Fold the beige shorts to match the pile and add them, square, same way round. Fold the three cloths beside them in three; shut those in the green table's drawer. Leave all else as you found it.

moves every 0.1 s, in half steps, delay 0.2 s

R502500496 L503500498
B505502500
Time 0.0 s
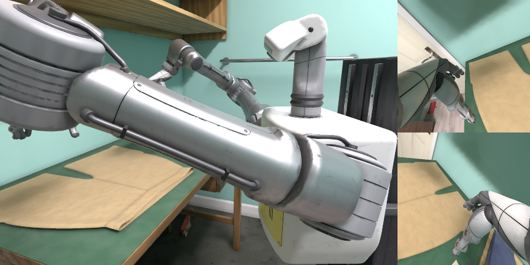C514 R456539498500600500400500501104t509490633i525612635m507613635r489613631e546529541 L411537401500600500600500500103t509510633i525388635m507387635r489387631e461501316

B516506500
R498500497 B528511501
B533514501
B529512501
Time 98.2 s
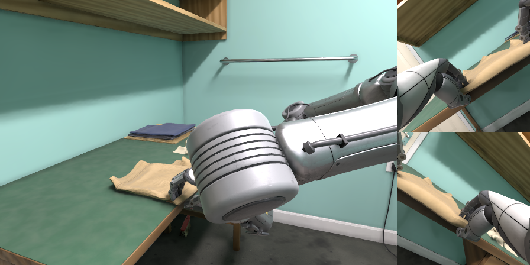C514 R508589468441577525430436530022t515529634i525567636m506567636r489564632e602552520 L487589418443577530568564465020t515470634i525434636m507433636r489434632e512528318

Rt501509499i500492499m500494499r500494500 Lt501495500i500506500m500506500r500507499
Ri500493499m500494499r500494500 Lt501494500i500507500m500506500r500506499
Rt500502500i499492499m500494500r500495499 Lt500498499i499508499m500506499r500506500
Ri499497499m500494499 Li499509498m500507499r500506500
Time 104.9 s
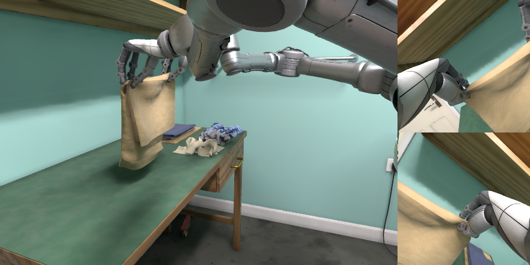C514 R470509482446582519423443528003t516537634i526556636m502557636r488553632e588498517 L452509431448582523575557467003t516463634i526443637m505444637r489448632e518476322

Rt506545476 Lt506456477 B505499500
Rt506545476 Lt506456477 B513498500
Rt506545476 Lt506456477 B522497500
Rt506545476 Lt506456477 B530495500
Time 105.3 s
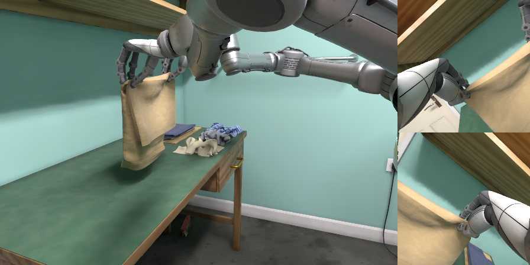C514 R470508482446582519423443528003t516537634i526556636m502557636r488553632e588498517 L452509431448582523575557467003t516463634i526443637m505444637r489448632e517476322

Rt506545476 Lt506456477 B537494500
Rt506545476 Lt506456477 B543493500
Rt506545476 Lt506456477 B547492500
Rt506545476 Lt506456477 B550491500
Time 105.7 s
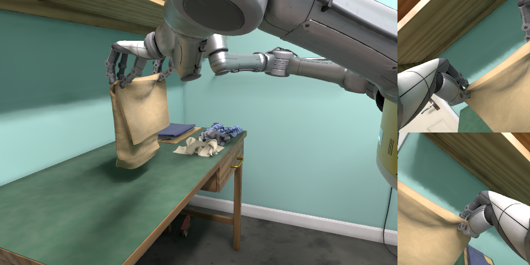C514 R460509488446582519423443528003t516537634i526556636m502557636r488553632e578498524 L442509437448582523575557467003t516463634i526443637m505444637r489448632e507476328

Rt506545476 Lt506456477 B551491500
Rt506545476 Lt506456477 B551491500
Rt506545476 Lt506456477 B549492500
Rt506545476 Lt506456477 B545493500
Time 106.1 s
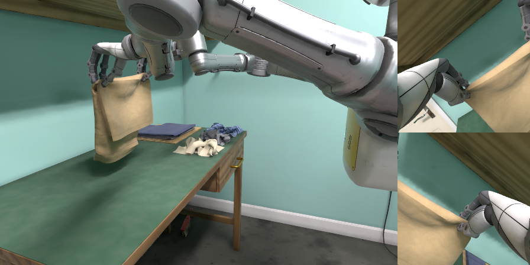C514 R443509499446582519423443528003t516537634i526556636m502557636r488553632e561498535 L425509448448582523575557467003t516463634i526443637m505444637r489448632e490476340

Rt506545476 Lt506456477 B539494500
Rt506545476 Lt506456477 B532495501
R508494497t506545476 Lt506456477 B525496500
Rt506545476 Lt506456477 B517497500
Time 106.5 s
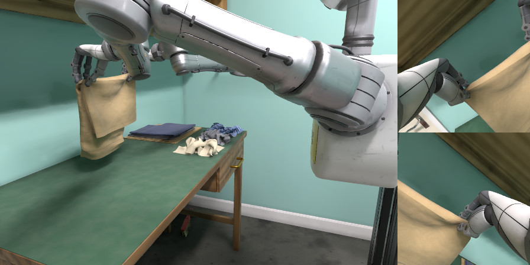C514 R427509510447582519423443528003t516537634i526556636m502557636r488553632e546498545 L409510458448582523575557467003t516463634i526443637m505444637r489448632e474476350

Rt506545476 Lt506456477
Rt506545476 Lt506456477 B503496500
Rt506545476 Lt506456477 B502489500
Rt506545476 Lt506456477 B504479500
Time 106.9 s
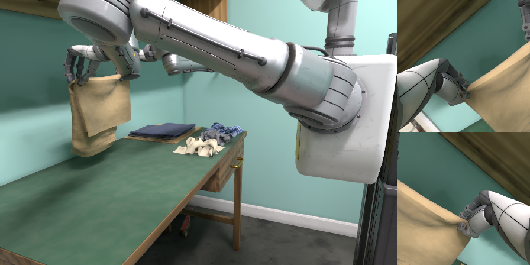C514 R420509514446582519423443528003t516537634i526556636m502557636r488553632e539498549 L402510462448582523575557467003t516463634i526443637m505444637r489448632e468476354

Rt506545476 Lt506456477 B506469500
Rt506545476 Lt506456477 B508460500
Rt506545476 Lt506456477 B510452500
Rt506545476 Lt506456477 B511446500
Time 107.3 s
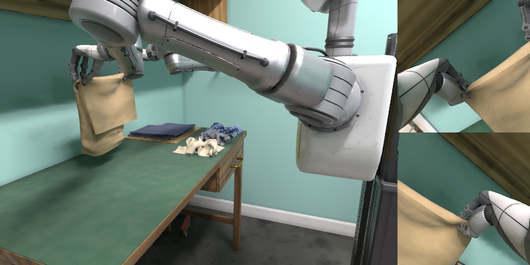C514 R422508520446582520423443528003t516537634i526556636m502557636r488553632e541498556 L404509468448582524575557467003t516463634i526443637m505444637r489448632e469476361

Rt506545476 Lt506456477 B512440500
Rt506545476 Lt506456477 B512435500
Rt506545476 Lt506456477 B513431499
Rt506545476 Lt506456477 B514429499
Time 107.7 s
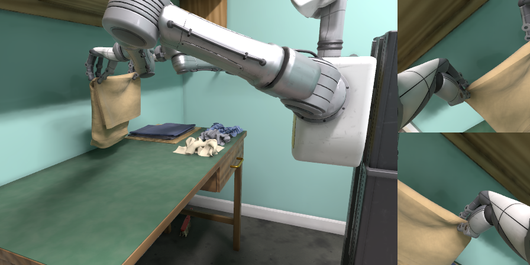C514 R427509542446582520423443528003t516537634i526556636m502557636r488553632e545498578 L409509491448582523575557467003t516463634i526443637m505444637r489448632e474476383

Rt506545476 Lt506456477 B515427499
Rt506545476 Lt506456477 B514428500
Rt506545476 Lt506456477 B514428500
Rt506545476 Lt506456477 B513432500
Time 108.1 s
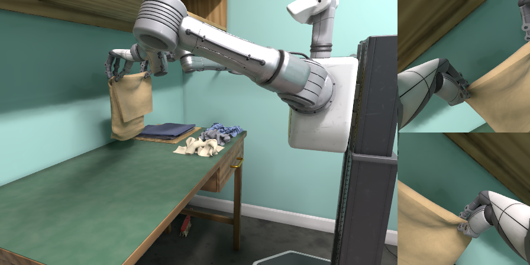C514 R433509571446582519423443528003t516537634i526556636m502557636r488553632e552498606 L415509520448582523575557467003t516463634i526443637m505444637r489448632e480476411

Rt506545476 Lt506456477 B513435499
Rt506545476 Lt506456477 B512440499
Rt506545476 Lt506456477 B511446500
Rt506545476 Lt506456477 B509453500
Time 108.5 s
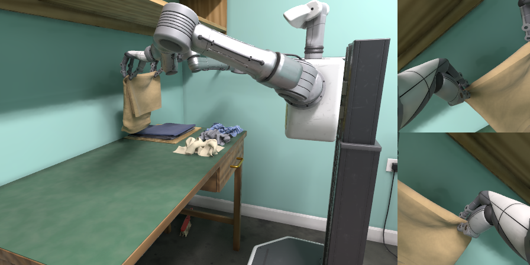C514 R440509600446582519423443528003t516537634i526556636m502557636r488553632e558498635 L422509548448582523575557467003t516463634i526443637m505444637r489448632e486476440

Rt506545476 Lt506456477 B508461500
Rt506545476 Lt506456477 B506470500
Rt506545476 Lt506456477 B504479500
Rt506545476 Lt506456477 B502489500
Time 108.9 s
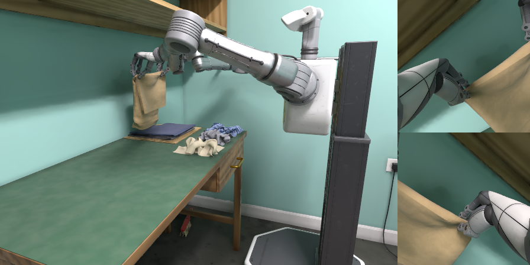C514 R444509620446582519423443528003t516537634i526556636m502557636r488553632e562498655 L426509569448582523575557467003t516463634i526443637m505444637r489448632e491476460

Rt506545476 Lt506456477
Rt506545476 Lt506456477
Rt506545476 Lt506456477
R503498500t506545476 Lt506456477
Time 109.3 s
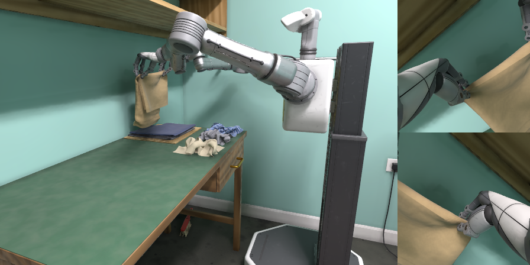C514 R445509626446582519423443528003t516537634i526556636m502557636r488553632e564498660 L427509574448582523575557467003t516463634i526443637m505444637r489448632e492476465

Rt506545476 Lt506456477
Rt506545476 Lt506456477
Rt506545476 Lt506456477
Rt506545476 Lt506456477
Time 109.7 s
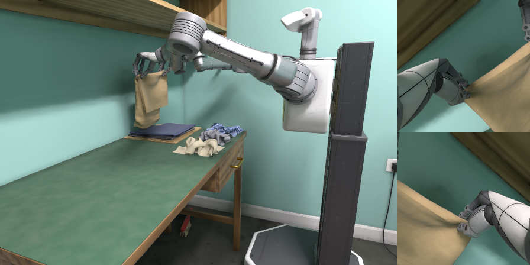C514 R445509625446582520423443528003t516537634i526556636m502557636r488553632e564498660 L427509574448582523575557467003t516463634i526443637m505444637r489448632e492476465

Rt506545476 Lt506456477
Rt506545476 Lt506456477
Rt506545476 Lt506456477
Rt506545476 Lt506456477
